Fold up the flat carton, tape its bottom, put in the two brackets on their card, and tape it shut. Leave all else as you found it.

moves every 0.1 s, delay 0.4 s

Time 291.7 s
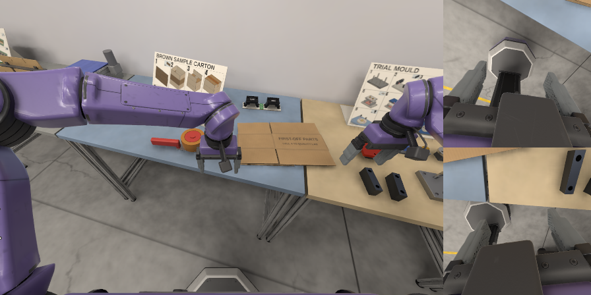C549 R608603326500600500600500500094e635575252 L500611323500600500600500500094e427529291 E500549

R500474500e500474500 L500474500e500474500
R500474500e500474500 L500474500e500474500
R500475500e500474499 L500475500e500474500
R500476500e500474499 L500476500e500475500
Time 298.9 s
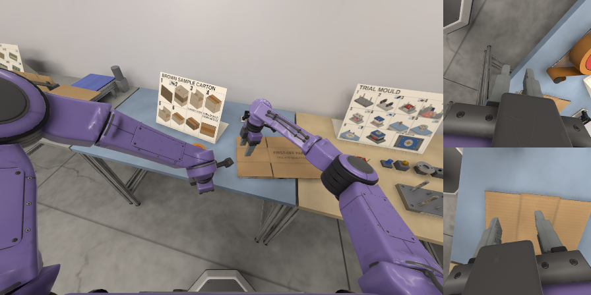C549 R529647375483599496475500597055e580590304 L487643327498598521475479595024e430533294 E500549

Le461548514
Le463551511
Le467553508
Le474556506
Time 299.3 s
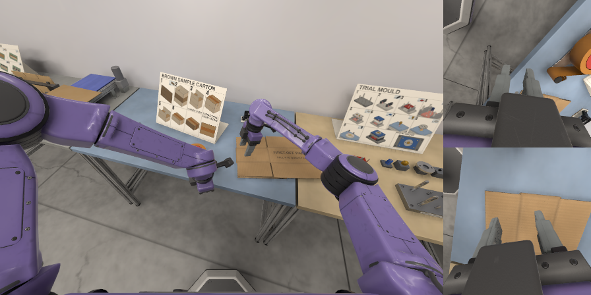C549 R529647375483598496475500597055e579590305 L487643327498598521476479595024e423539296 E500549

Le477556503
Le481556500
Re499502500 Le486555498
Le491555496
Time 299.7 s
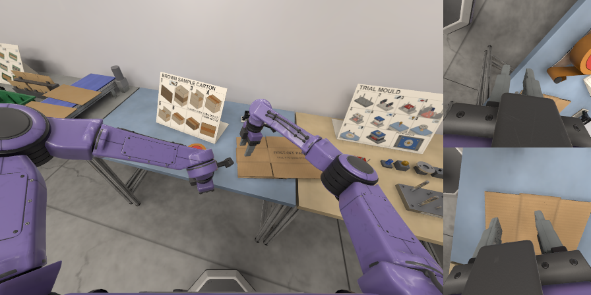C549 R529647375483599496475500597055e580590304 L487643326498598521476479595024e412557300 E500549

Le494553494
Le498552492
Le501551490
Le504549489
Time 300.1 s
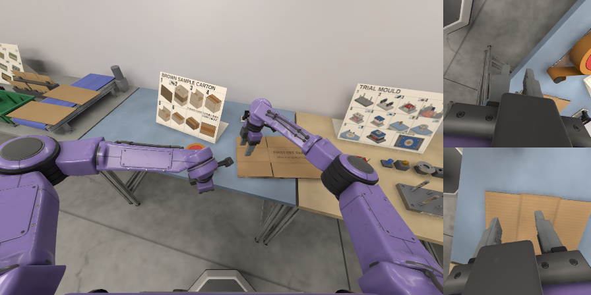C549 R529647375483599496475500597055e580590304 L487643327498598521476479595024e407576299 E500549

Le505537491
hold
hold
L500500500
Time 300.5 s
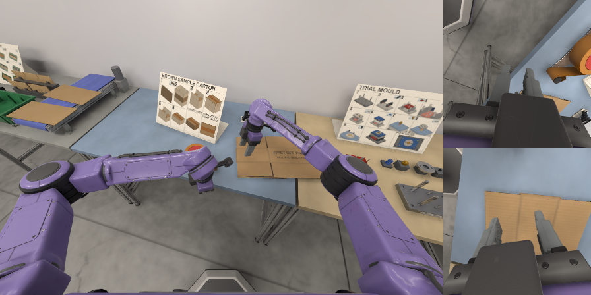C549 R529647375483598496475500597055e580590304 L487643327498598521475479595024e406594296 E500549

hold
hold
B501500498
B508500487
